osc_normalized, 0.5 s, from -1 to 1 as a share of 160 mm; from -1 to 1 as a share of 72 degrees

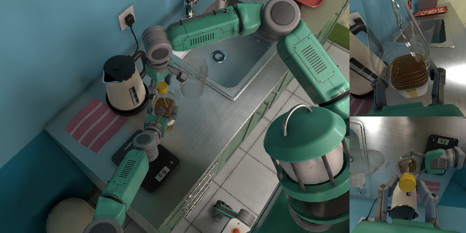R 579 -150 272, 0 0 -100, 12 99 0, 46. L 577 -152 132, 33 -86 -38, -93 -36 0, 77. Base. Camera 184 277 1182, 29 -35 -89, -81 -59 -2

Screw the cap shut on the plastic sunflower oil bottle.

[0.000, 0.002, 0.003, 0.000, -0.002, 0.000, 0.45, 0.000, 0.000, 0.000, 0.000, 0.000, 0.000, -0.25, 0.000, 0.000, 0.000]
